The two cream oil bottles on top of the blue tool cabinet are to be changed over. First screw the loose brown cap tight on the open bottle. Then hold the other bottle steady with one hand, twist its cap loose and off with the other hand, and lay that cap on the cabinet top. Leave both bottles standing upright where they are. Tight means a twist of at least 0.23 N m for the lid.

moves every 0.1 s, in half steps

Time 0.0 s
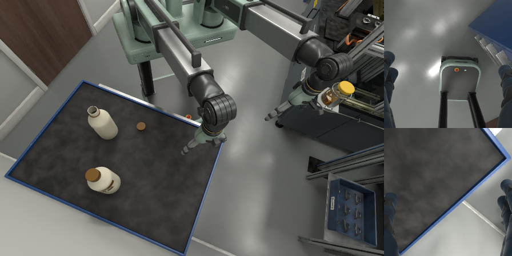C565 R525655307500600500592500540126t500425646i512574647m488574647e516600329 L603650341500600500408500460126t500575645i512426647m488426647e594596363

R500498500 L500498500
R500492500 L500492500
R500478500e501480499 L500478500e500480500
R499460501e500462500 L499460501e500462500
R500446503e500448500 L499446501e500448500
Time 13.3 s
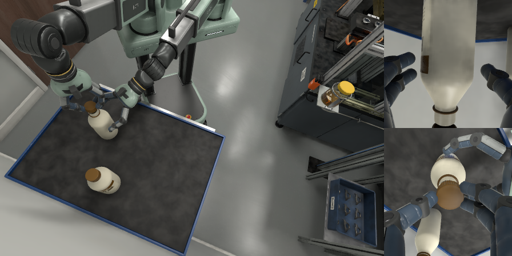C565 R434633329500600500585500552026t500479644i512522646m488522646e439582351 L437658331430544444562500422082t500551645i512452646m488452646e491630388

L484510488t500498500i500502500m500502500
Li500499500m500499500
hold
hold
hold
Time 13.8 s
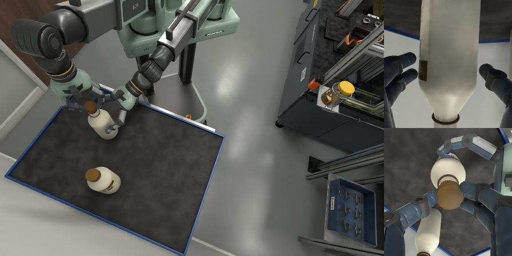C565 R434633329500600500585500552026t500479644i512522646m488522646e439582351 L435660330430544444562500422080t500549645i512452646m488452646e489631386

Lt500489500i500512500m500512500
Lt500488500
Li500512500m500512500
Lt500500499i500501500m500501500
Lt500489498i500508499m500508499
Lt500476496i500517498m500517498
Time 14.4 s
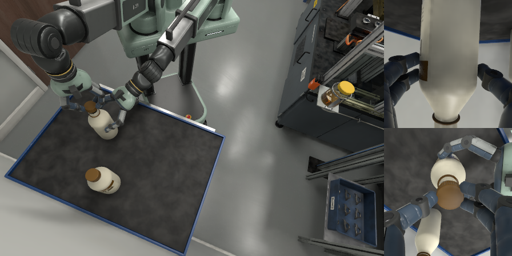C565 R433633329500600500585500552026t500479644i512522646m488522646e439582351 L435660330430544444562500422066t500543645i512460646m488460646e489631386

Lt500468493i500523496m500523496
Li500523496m500523496
Lt500468492i500525495m500525495
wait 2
R501500501
R500502500t500524490i500477490
R499508499
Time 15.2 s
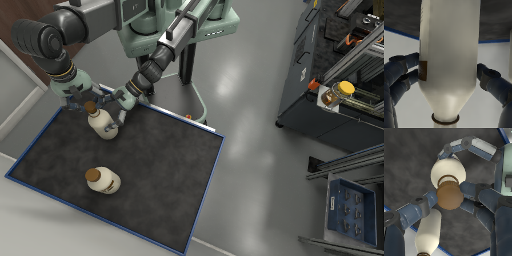C565 R433634329500600500585500552026t500479645i512522646m488521646e439582352 L435660330430544444562500422064t500541645i512460646m488460646e489631386

R499512499
R500514500
R501514501
R501512501
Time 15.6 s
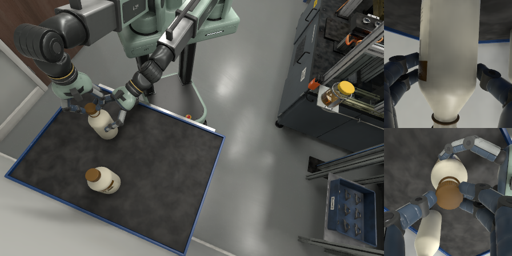C565 R433636328500600500585500552026t500478645i512521645m488521646e439584351 L435660330430544444562500422064t500541645i512460646m488460646e489631386

R503512500
R503510500
R503508500t500526489i500479492
R501506501
